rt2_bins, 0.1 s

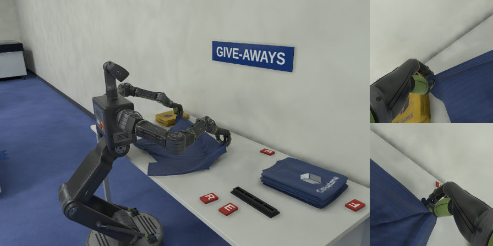R 557 -344 98, 21 2 -98, 98 5 21, 0, tips 17 45 122, 22 60 126, 4 57 126, -13 50 122, -27 52 109. L 583 253 99, 21 1 -98, -97 -12 -21, 0, tips 16 -47 121, 22 -58 126, 5 -55 125, -12 -50 122, -28 -53 110. Base. Camera -427 -1683 828, 45 83 -34, 87 -49 -3

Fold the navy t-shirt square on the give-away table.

0 134 128 125 128 128 128 255 128 128 128 128 128 128 128 128 128 128 128 128 128 128 128 134 129 126 128 128 128 255 128 128 128 128 128 128 128 128 128 128 128 128 128 128 128 128 128 128
